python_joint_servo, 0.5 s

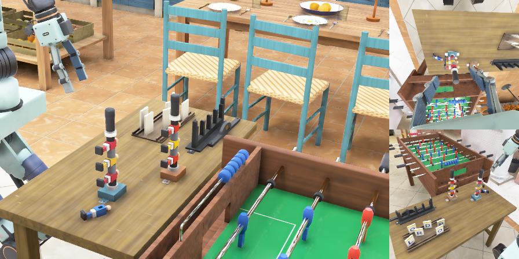R joints 20 -5 -9 106 14 63 -44, 437 -159 358, 36 6 -93, -18 98 -1, 90. Torso joints 255. Base. Camera 1251 -1414 931, -30 85 -44, 93 36 4
arm.servo_j([0.355, -0.082, -0.152, 1.843, 0.242, 1.100, -0.774])
arm.gripper.move(0.090)
torso.move(0.255)
base.move(0.000, 0.000, 0.000)

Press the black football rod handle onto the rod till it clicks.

arm.servo_j([0.359, -0.093, -0.156, 1.840, 0.237, 1.122, -0.777])
